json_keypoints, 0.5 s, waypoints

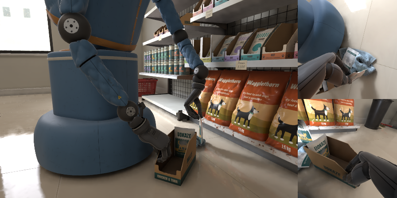R 369 -89 81, -13 42 -90, 99 2 -14, 0, tips 17 39 124, 24 53 125, 6 54 124, -13 53 121. L 450 214 157, 47 -13 -87, 86 25 43, 0, tips 13 -36 125, 24 -48 124, 6 -51 125, -13 -48 121. Camera 615 -695 407, -43 89 -17, 90 43 -1
{"right": {"points": [385.6, -139.4, 188.2, 359.5, -89.0, 82.0, 379.4, -88.6, 79.2], "thumb": [17.0, 39.0, 123.7], "index": [24.0, 52.9, 125.4], "middle": [5.6, 53.8, 123.5], "ring": [-13.1, 52.9, 120.6]}, "left": {"points": [393.6, 229.4, 261.3, 459.1, 216.5, 161.1, 441.8, 211.5, 152.4], "thumb": [13.5, -35.8, 124.9], "index": [23.5, -47.5, 123.9], "middle": [5.6, -50.5, 125.4], "ring": [-12.7, -48.2, 121.2]}}

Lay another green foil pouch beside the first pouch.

{"right": {"points": [385.7, -139.5, 188.1, 359.5, -89.1, 81.9, 379.3, -88.7, 79.1], "thumb": [19.5, 55.8, 117.7], "index": [22.9, 43.2, 121.6], "middle": [5.6, 51.2, 122.8], "ring": [-13.2, 49.8, 119.3]}, "left": {"points": [323.2, 208.3, 212.6, 420.3, 205.4, 141.4, 407.3, 201.5, 126.6], "thumb": [18.4, -55.5, 119.0], "index": [22.8, -40.4, 121.2], "middle": [5.6, -44.6, 122.5], "ring": [-13.1, -47.9, 121.1]}}
